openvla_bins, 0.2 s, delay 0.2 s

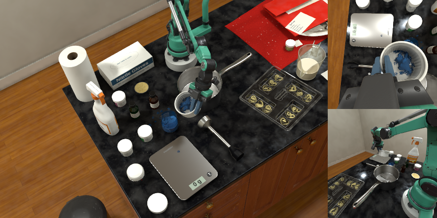R 110 2 1379, -21 82 54, -75 -49 44, 9. Camera 1314, -10 -57 -82

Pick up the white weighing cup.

137 109 147 148 169 144 1
